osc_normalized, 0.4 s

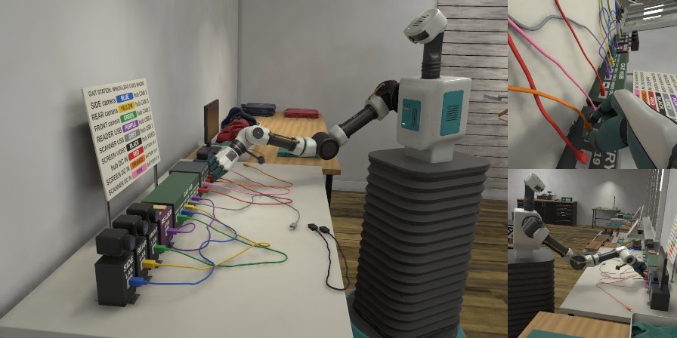R 747 -304 850, 58 -35 -74, 52 85 0, 0, tips 17 37 124, 16 56 125, 6 45 63, -10 43 56, -22 42 51. Base. Camera 1192 1078 1325, -39 -87 -28, -92 40 2

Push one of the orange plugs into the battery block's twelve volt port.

[0.002, -0.016, 0.002, -0.006, 0.004, 0.027, 1.00, 0.000, 0.000, 0.000, 0.000, 0.000, 0.000, 0.000, 0.000, 0.000, 0.000, 0.000, 0.000, 0.000, 0.000, 0.000, 0.000, 0.000, 0.000]
